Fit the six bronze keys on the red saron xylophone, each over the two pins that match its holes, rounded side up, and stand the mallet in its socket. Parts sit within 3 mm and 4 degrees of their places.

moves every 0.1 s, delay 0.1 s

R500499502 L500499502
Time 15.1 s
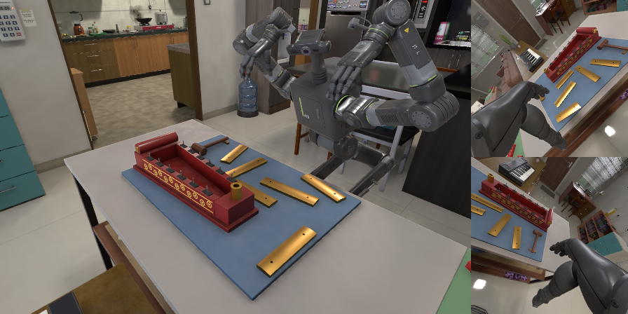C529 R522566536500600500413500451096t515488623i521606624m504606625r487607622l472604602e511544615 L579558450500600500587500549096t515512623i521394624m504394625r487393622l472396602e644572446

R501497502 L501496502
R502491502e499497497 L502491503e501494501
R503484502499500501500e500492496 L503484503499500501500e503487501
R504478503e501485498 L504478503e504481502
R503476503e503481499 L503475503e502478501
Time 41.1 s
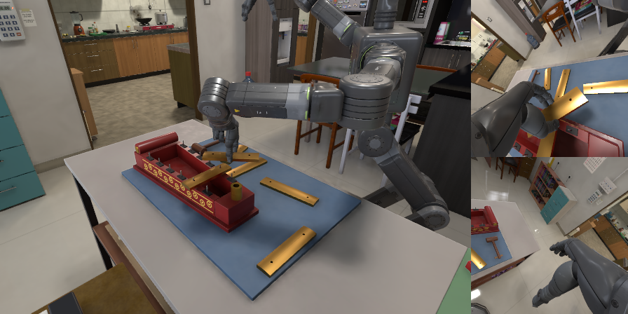C529 R523514544500600500404500527096t515488623i521606624m504606625r487607622l472604602e579497603 L494596427501600500491500400033t515477624i524429625m506429625r490457556l478458551e563544385

R502499501 L479498504500479501500
L479497503500479501500
L480497504500480500500e497497502
L480497504500480501500e497496502
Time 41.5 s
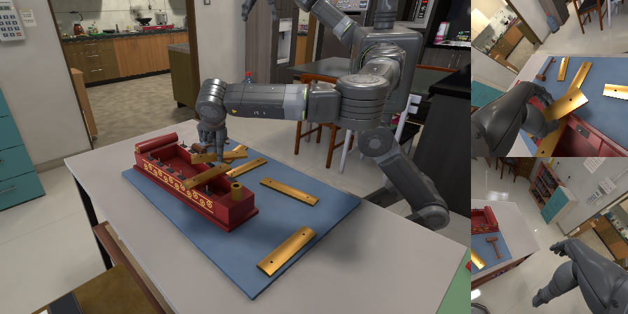C529 R523514544500600500404500527096t515488623i521606624m504606625r487607622l472604602e579497603 L486596428501600500520500402033t515477624i523429625m507429625r490457556l478458551e561544386

L480497504500480501500
L480497504500479501500
L479498504499479500500
L480499504499480500500
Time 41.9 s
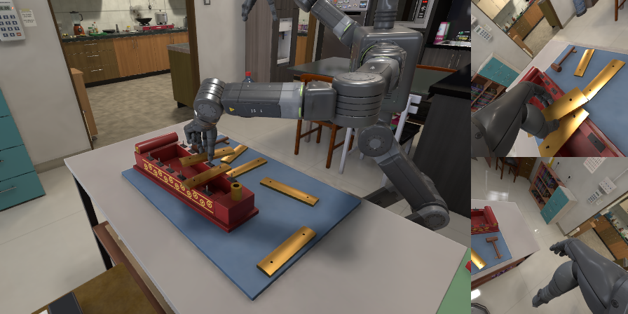C529 R523514543500600500404500527096t515488623i521606624m504606625r487607622l472604602e579497603 L477597430500600500547500412033t515477624i523429625m507429625r490457556l478458551e560543387

L481500503500481501500
L486503502500485501500
L492506502500490501500
L497505502
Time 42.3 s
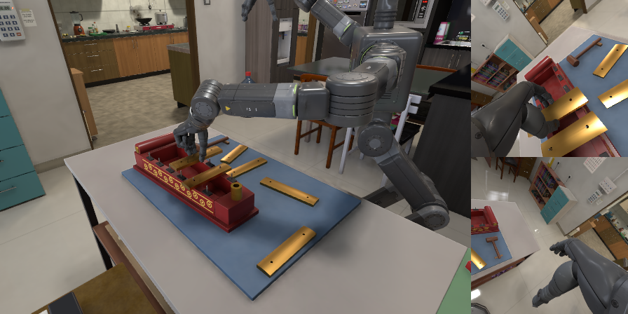C529 R522514544500600500404500527096t515488623i521606624m504606625r487607622l472604602e579497603 L469600431500600500567500426033t515477624i523429625m507429625r490457556l478458551e557544389

L500501501
L501497501500500500500
hold
hold
hold
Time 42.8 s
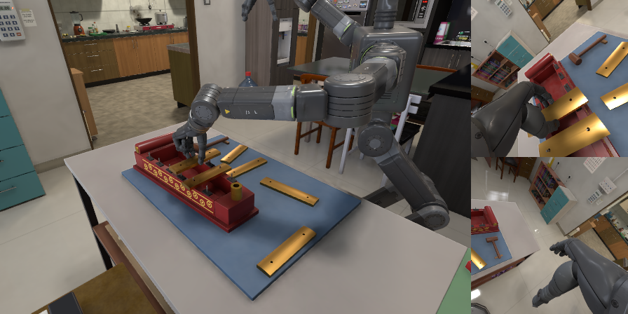C529 R523514543500600500404500527096t515488623i521606624m504606625r487607622l472604602e579497603 L469601431500600500568500426033t515477624i523429625m507429625r490457556l478458551e557544389

hold
hold
L502495501
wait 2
L501496500
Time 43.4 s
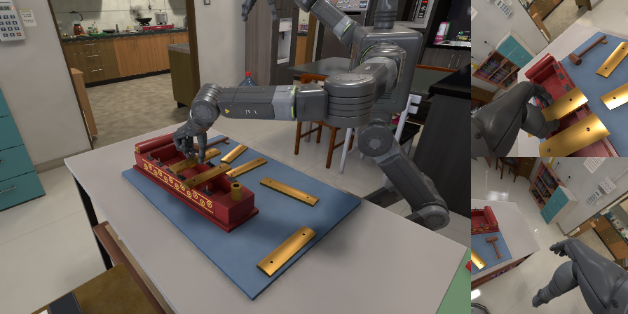C529 R523514544500600500404500527096t515488623i521606624m504606625r487607622l472604602e579497603 L469601431500600500568500426033t515477624i523429625m507429625r490457556l478458551e557544389

hold
L501498501
L501500501499500501500
L501503501
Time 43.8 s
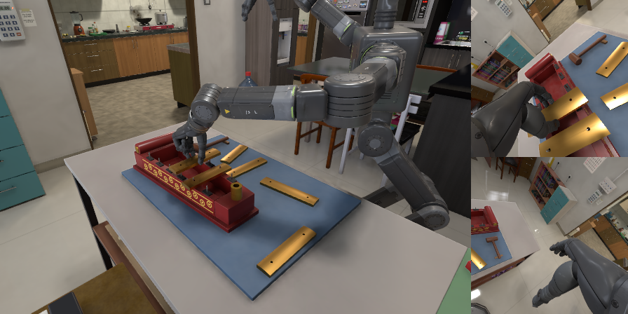C529 R523514543500600500404500527096t515488623i521606624m504606625r487607622l472604602e579497603 L469601431500600500568500426033t515477624i523429625m507429625r490457556l478458551e557544389

L501504501
L502505501
L502506501
L502507501
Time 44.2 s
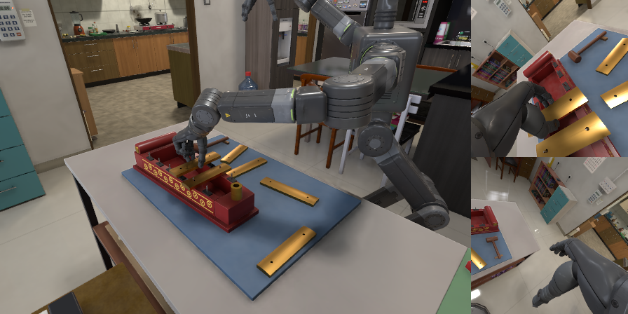C529 R523514544500600500404500527096t515488623i521606624m504606625r487607622l472604602e579497603 L469605431500600500568500426033t515477624i523429625m507429625r490457556l478458551e557545389

L501508501
L501505501
L501501501
hold
